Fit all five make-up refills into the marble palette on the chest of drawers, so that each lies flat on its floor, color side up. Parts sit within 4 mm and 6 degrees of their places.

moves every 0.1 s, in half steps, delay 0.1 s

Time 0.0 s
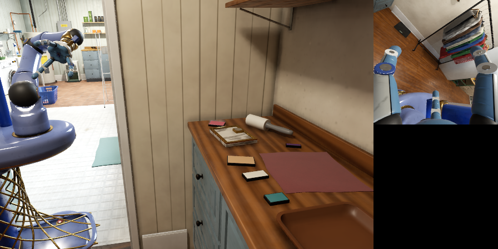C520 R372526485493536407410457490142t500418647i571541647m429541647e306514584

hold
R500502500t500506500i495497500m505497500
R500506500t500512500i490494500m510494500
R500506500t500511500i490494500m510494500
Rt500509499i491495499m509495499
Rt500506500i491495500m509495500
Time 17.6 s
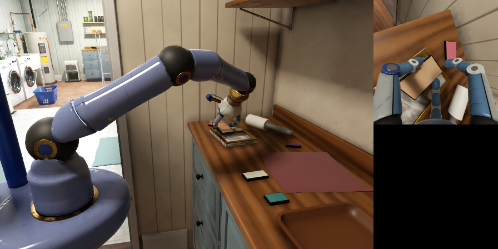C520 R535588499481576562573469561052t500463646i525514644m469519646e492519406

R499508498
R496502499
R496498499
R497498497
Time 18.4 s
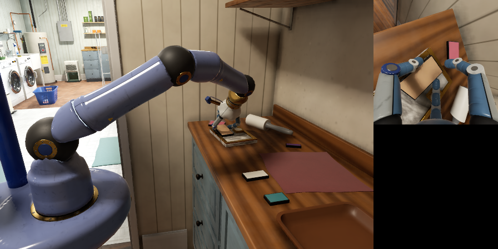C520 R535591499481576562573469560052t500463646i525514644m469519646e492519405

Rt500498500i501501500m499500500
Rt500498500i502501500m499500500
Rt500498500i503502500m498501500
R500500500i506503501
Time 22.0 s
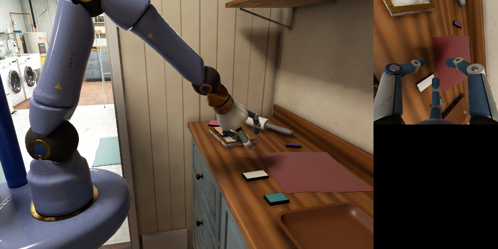C520 R546578427557577527572469437047t500468646i527516646m473516646e450480390

R506536456498524501500
R502540476498512501500
R501532491498506501500
R500520500
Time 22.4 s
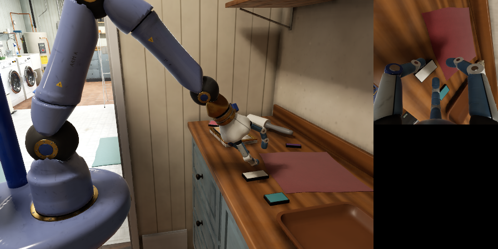C520 R548585417561578515558469425048t500468646i528516646m472516646e451481394

R500510500
R500504500
hold
R500500500
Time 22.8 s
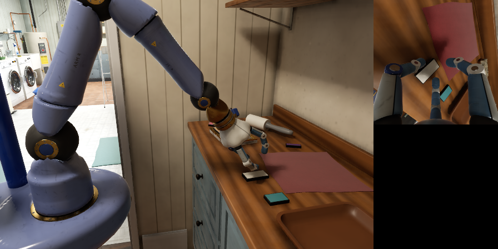C520 R548588416561578514558469424048t500468646i528516646m472516646e453482395

hold
hold
hold
R506504498
R513508496
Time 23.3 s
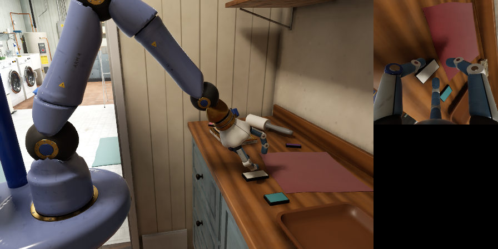C520 R548588416561578514558469424048t500468646i528516646m472516646e453482395

R522514490500498500500
R526516489
R522520490
R517524494
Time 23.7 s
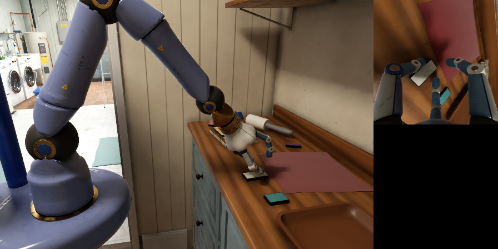C520 R552590415560578515558469425048t500468646i528516646m472516646e458484393

R509524497
R503520497
R498516501
R498512501t500502500i498499500m502499500
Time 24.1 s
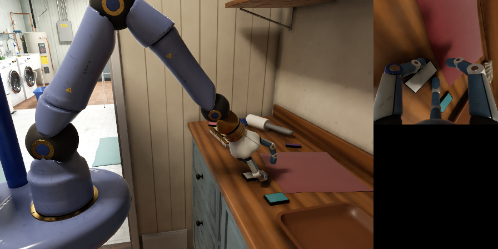C520 R554595414561578515558469425048t500468646i528516646m472516646e463487391

R500508500t500504500i496498500m504498500
hold
R501506497t500503500i496498500m503498500
Rt500503500i497498500m503497500
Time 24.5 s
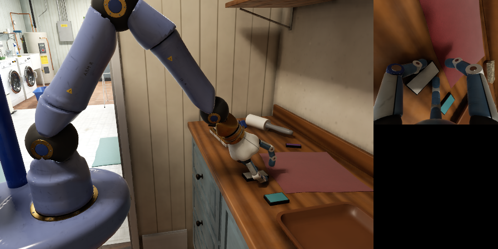C520 R554597414561578515558469425043t500471646i526515646m474516646e464487391

Rt500501500i497498499m502498499
Rt500504499i494497498m506495498
R500506500i494497497m507495497
Rt500506499i494497498
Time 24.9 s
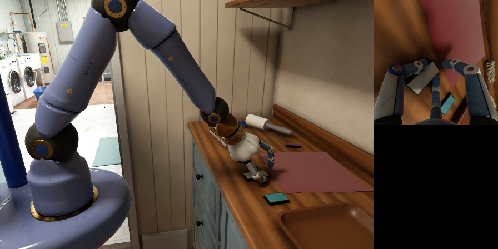C520 R554597414561578515558469425035t500473646i520512645m477515646e464487391

Rm507494498
Rm506493498
hold
Rm506492497
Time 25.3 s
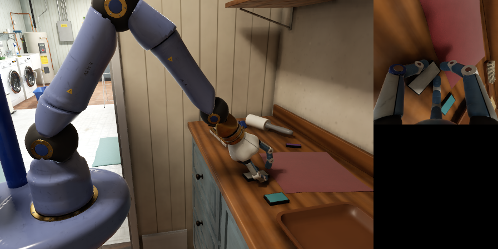C520 R554597414561578515558469425030t500475646i515509644m478516646e464487391

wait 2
R501488497
R502470499497498499500
R501442510499492498500t500504499i501500501m503492498
R499426523499484498500t500503499i504502502m500494499
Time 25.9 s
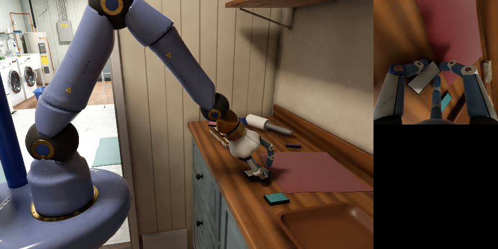C520 R554593414561578515559468426031t500474646i515509644m479515646e462486391

R499432547501470497500t500502499
R501448571501456497500m501496499
R503464579502450499500
R503476583504446499500t500504499m504496499
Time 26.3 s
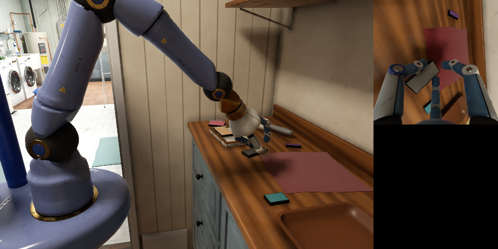C520 R554580426556577530575467442035t500473647i519511645m476514646e457483387

R503484583506446498500t500505498i499499499m505496498
R502488582506446498500i498499499m506495498
R502492582506446498500t500506498i497498499
R502496582506446498500i497498499m507493497
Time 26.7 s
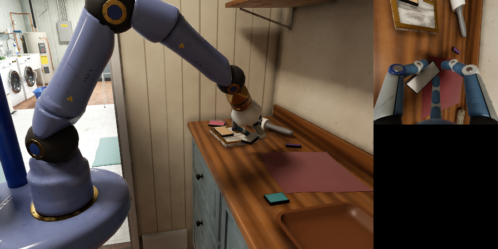C520 R554577444541576550591467474033t500473646i518510645m477514646e465488380

R503498583506448498500m506493497
R503500583504448499500
R503502583504446499500t500506498
R502502582504446501500t500505498i501501500m504494498
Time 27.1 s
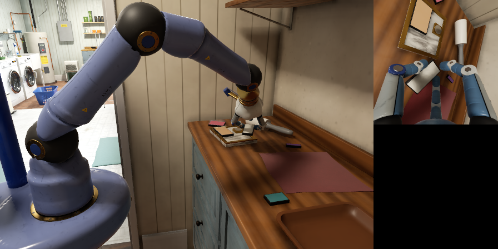C520 R554576460523575562594467505031t500473646i516509644m478514646e478499379

R502504582506448500500t500503499i504502501m501495499
R501508580506450500500m501496499
R501514571504456501500i503502501
R501520561503462501500t500503499
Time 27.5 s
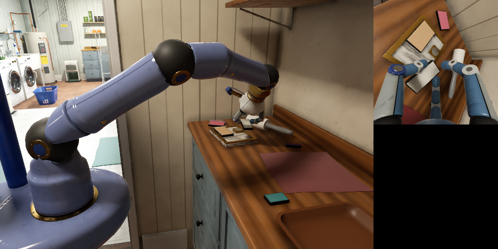C520 R554578479493573568584467543034t500473646i519510645m476514646e492515389

R501526542502474499500
R500530525502484499500
R500524513
R502516506
